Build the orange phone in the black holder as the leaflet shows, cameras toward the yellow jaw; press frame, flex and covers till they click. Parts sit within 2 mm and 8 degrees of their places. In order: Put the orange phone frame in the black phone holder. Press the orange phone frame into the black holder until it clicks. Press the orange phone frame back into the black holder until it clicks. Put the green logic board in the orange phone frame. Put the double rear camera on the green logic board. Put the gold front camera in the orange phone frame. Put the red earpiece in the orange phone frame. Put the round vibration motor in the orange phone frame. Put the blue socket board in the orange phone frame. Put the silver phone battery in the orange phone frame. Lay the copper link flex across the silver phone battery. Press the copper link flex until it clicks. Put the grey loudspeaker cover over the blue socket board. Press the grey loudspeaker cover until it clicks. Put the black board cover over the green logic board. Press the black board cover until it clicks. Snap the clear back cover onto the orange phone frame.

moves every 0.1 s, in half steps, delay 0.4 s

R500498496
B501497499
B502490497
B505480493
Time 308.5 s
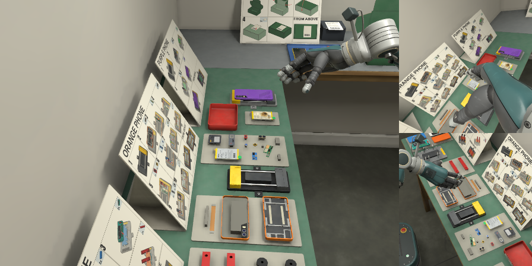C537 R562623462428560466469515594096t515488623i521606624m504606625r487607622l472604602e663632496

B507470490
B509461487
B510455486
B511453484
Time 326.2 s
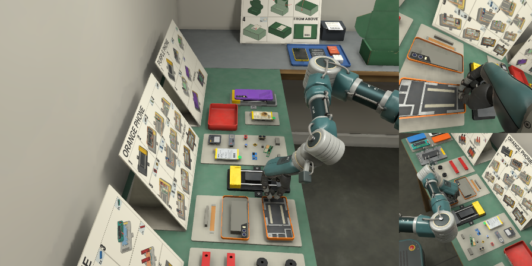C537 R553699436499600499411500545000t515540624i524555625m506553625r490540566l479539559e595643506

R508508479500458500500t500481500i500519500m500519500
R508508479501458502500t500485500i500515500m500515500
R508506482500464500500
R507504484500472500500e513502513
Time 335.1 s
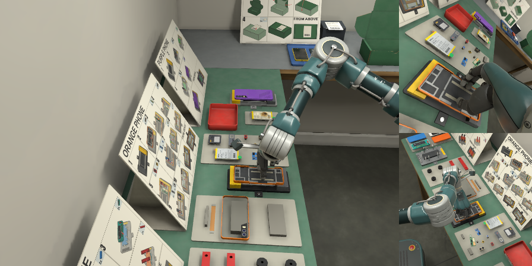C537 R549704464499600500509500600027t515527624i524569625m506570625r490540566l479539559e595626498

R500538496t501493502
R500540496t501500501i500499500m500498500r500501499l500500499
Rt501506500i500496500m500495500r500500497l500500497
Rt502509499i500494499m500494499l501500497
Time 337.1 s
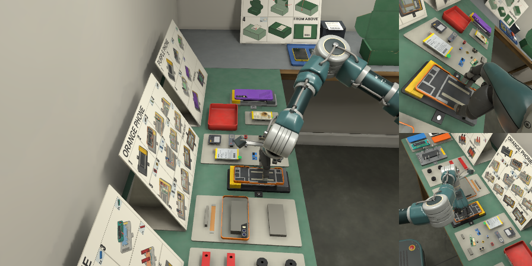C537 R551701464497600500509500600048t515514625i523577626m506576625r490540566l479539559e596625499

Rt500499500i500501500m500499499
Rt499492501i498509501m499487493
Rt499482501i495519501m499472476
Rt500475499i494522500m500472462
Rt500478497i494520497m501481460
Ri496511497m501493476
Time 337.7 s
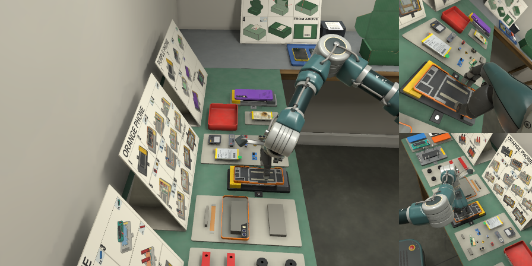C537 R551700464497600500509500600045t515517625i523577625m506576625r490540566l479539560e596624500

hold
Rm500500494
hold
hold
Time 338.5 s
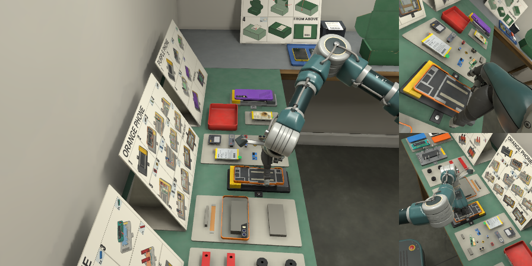C537 R551700464497600500509500600072t515488623i515605624m506544575r490540566l479539560e596624499

R509494523500478500500t500517501i500489501e525488522
R510498529502472499500t500512500i500487500
R512500532502468499500t500511500i500489500
R511500535500468500500t500513500i500488500
R512500537500466500500t500515500i500488500
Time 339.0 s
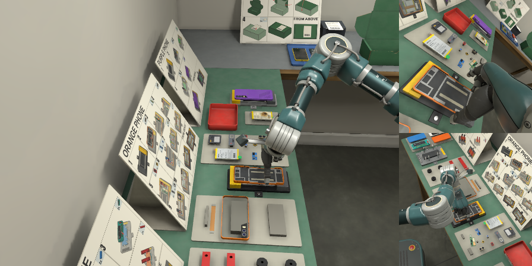C537 R551700465497600500505500600061t515496624i515601625m506544574r490540566l479539560e597624501

R512500537502466499500i500488500
R511500535502466499500t500509500i500488500
R511500535500466500500t500507500i500488500
R512500537499466498500t500501499i500496499r500500499
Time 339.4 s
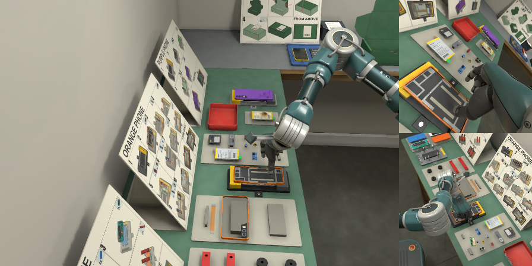C537 R553700472498600500484500599038t515512625i515585626m506544574r490540566l479539560e604622508

R512498537500466500500t500499500i500498500e563506540
R511498535502466499500t500499500i500499500e565504539
R511500535500464500500t500506499i500493499m500500499l500500499
R512500537500466500500t500501500i499499500m500499500l501500500
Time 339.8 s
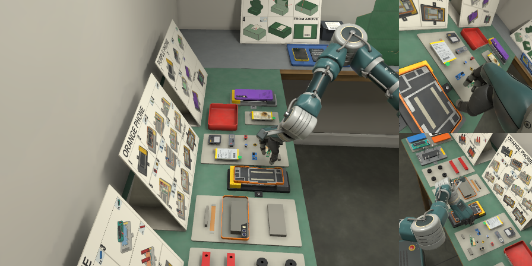C537 R555700479498600500461499592018t515524625i516571626m506544574r490540566l479539560e614623517

R512500537500466500500t500501500i500499500
R511500535500466500500t500505499i500495499m500500499r500500499l500500499
R511500535499466498500t500500501i500499500m500500501r500500501l500500501e573544533
R512500537499466498500t500505499i500495499m500500499r500500499l500500499
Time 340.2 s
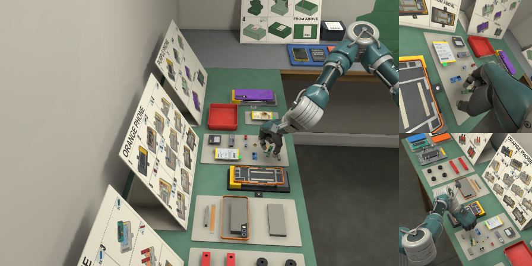C537 R557700487499600500440499580016t515525624i516567625m506544574r490540566l479539559e627624524

R512500537500466500500t500498501i500503501m500500501r500500501l500500501
R510498533500468500500t500499500
R509500527500472500500
R508512521500478500500i499501500e541538511
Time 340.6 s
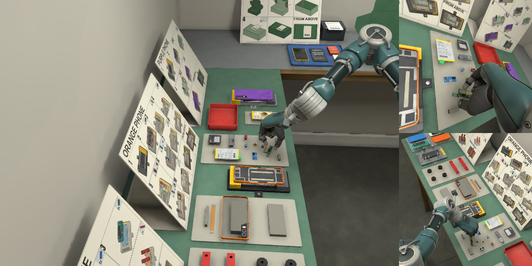C537 R559700495499600499423500563009t515529624i516563625m506543573r490540565l479539559e641630531

R506524515500484500500
R505522509
hold
hold
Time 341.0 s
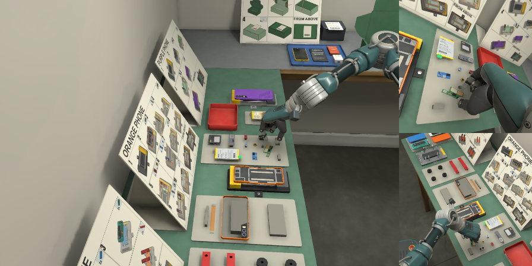C537 R561700502500600499411500545012t515528624i516566625m506543574r490540566l479539560e653637535

hold
R501498497
R494504490
R481512476
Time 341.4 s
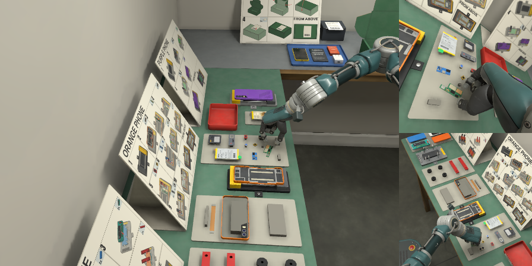C537 R561703504500600499408500538012t515528624i515566625m506543574r490540566l479539560e656641536

R479522473
R487524482
R499520494
hold
R502502499
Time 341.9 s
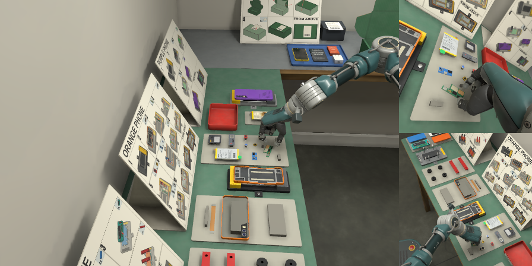C537 R560704503500600499408500539012t515528624i515566625m506543574r490540566l479539560e654641536

hold
hold
hold
hold
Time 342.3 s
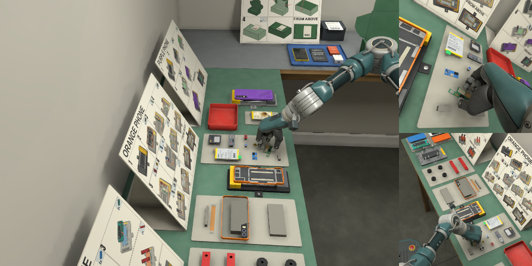C537 R558708501500600499408500539012t515528624i515566625m506543574r490540566l479539560e650641535

hold
R502498499
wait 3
R501500497
hold
hold
R501500497
hold
hold
Rt500503500i500498500
Rt500505500i500495500
hold
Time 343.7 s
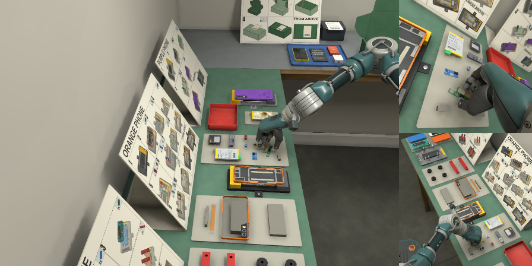C537 R558708501500600499408500539012t515528624i515566625m506543574r490540566l479539560e650641535

Rt500504500i501494500
Rt500504500i501494500
Ri501494500
Rt500504500i501493500
Rt500504500i501493499
Rt500499500i501492499
